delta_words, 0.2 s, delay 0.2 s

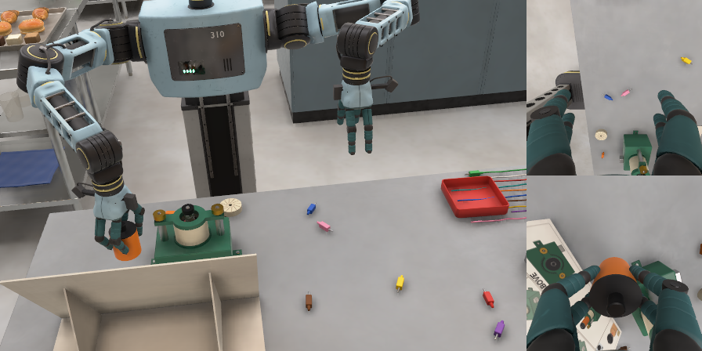R -345 759 883, 0 100 1, 32 -1 95, 36, tips 19 -25 129, 19 27 131, -19 29 131, -19 -28 131. L 169 649 1085, 0 100 0, 8 0 -100, 112, tips 19 66 131, 19 -66 131, -19 -66 131, -19 66 131. Base. Camera 885, -3 57 82, 100 6 0

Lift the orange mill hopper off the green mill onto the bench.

R left 6 down 76 near 3 cw 1 close 15t500521492i500463482m500460481r500538481 L right 0 tipaway 0
